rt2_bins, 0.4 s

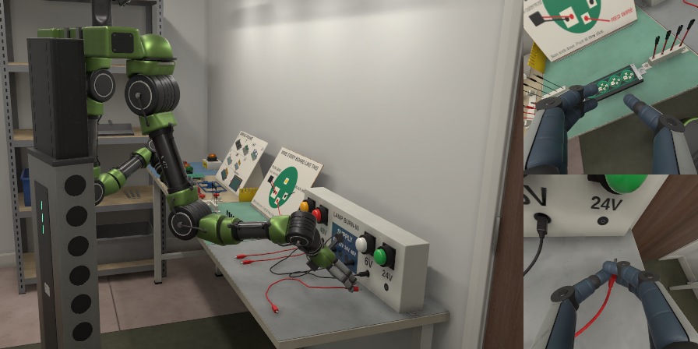R 432 -700 68, 52 -52 -68, -43 -85 32, 0, tips 0 -7 143, 12 -2 143, -12 13 146. L 461 178 130, 69 -32 -65, -63 -70 -32, 35, tips 0 27 146, 12 -26 146, -12 -26 146. Base. Camera -643 -1603 692, 62 75 -22, 78 -63 3

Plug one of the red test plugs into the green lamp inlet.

0 155 114 129 126 117 182 255 128 126 129 128 129 129 128 129 128 128 128 128 128 128 128 183 128 128 128 128 128 128 128 128 128 128 128 128
